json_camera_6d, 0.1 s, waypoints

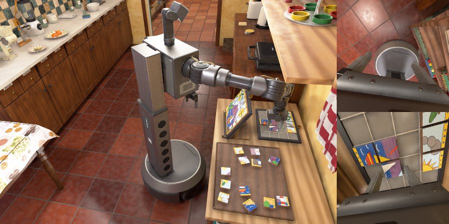R 679 91 1510, 8 77 63, 97 8 -22, 60. L 192 -69 1955, 7 78 63, 55 49 -68, 110. Base. Camera 1826, -7 -78 -63
{"right": {"position": [0.679, 0.091, 1.510], "rotation": [0.219, -0.634, 0.742, 0.972, 0.079, -0.219], "gripper": 0.060}, "left": {"position": [0.192, -0.069, 1.955], "rotation": [0.835, -0.389, 0.389, 0.546, 0.494, -0.677], "gripper": 0.110}, "base": [0.000, 0.000, 0.000]}

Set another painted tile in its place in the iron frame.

{"right": {"position": [0.652, 0.116, 1.435], "rotation": [0.315, -0.621, 0.718, 0.945, 0.140, -0.294], "gripper": 0.063}, "left": {"position": [0.192, -0.069, 1.955], "rotation": [0.835, -0.389, 0.389, 0.546, 0.494, -0.677], "gripper": 0.110}, "base": [0.000, 0.000, 0.000]}
